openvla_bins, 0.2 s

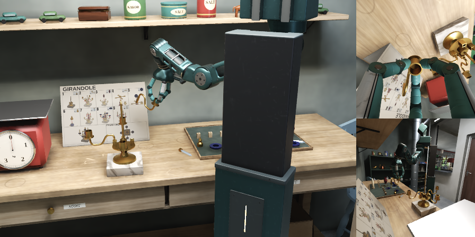R -95 -86 1757, -28 92 27, -71 -1 -70, 20, tips 0 -19 151, 15 9 152, -16 9 152. Base. Camera 761, -1 -94 -34

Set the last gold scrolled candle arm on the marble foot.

121 130 101 130 96 94 8 128 128 128 128 128 128 128 128 128 128 128 128
